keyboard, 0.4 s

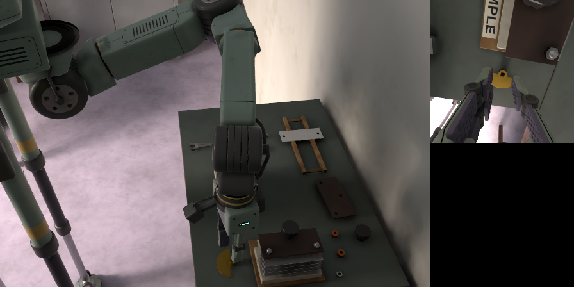R 28 689 460, 0 100 0, 29 0 -96, 26. Base. Camera 1528, -1 69 73, 100 1 0

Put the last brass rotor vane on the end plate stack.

> f20 s1
